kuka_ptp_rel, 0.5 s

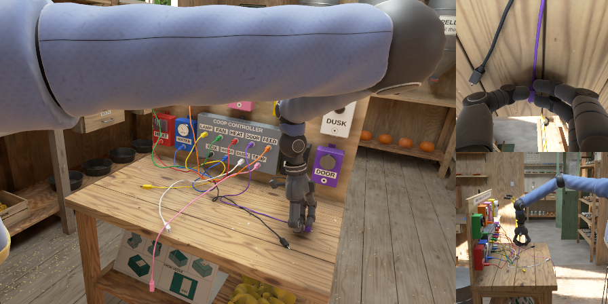R joints 103 48 -125 95 -75 -6 133, 779 -495 10, 2 -27 -96, 100 4 1, 5, tips 0 -15 158, 15 11 158, -15 14 160. Torso joints 722. Base. Camera -6 -683 542, 80 48 -37, 54 -84 8

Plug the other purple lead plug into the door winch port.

PTP_REL {A1 5.99, A2 2.95, A3 -1.38, A4 3.78, A5 3.33, A6 -1.46, A7 -27.38}
GRIP(0.0)
SET_thumb({thumb_x 0.0, thumb_y -0.1, thumb_z 1.0})
SET_index({index_x 0.0, index_y 0.0, index_z 0.9})
SET_middle({middle_x 0.0, middle_y -0.5, middle_z 0.7})
